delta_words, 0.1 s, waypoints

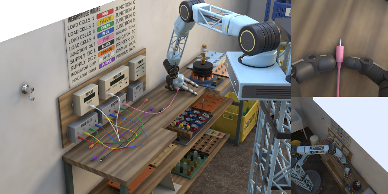R 226 1234 2543, 22 84 50, 96 -9 -27, 12, tips 0 -19 157, 30 124 157, 0 17 160, -30 125 157. Base. Camera 2041, 0 45 89, 100 -1 0

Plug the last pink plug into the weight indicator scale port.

R down 2 near 1 tipaway 0 open 1t500500501i500499501m500501500r500500501 B500500500
